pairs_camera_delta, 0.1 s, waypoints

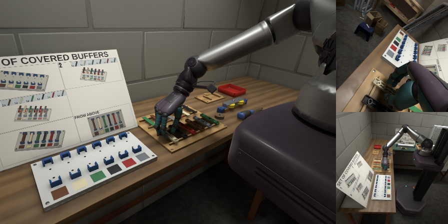R 2 68 694, -6 89 44, -77 24 -59, 22, tips 15 28 125, 23 65 126, 6 65 125, -10 40 66, -21 39 60. Base. Camera 398, 6 -89 -45

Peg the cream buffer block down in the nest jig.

position x=+0 y=+5 z=+2 rotation rx=+0.1 ry=+0.4 rz=+0.3 grip=-1 thumb thumb_x=+0 thumb_y=+0 thumb_z=+0 index index_x=+0 index_y=+1 index_z=+0 middle middle_x=+0 middle_y=+0 middle_z=+0 ring ring_x=+1 ring_y=+0 ring_z=+0 little little_x=+0 little_y=+0 little_z=+0 | base forward=+0 left=+0 turn_left=+0.0
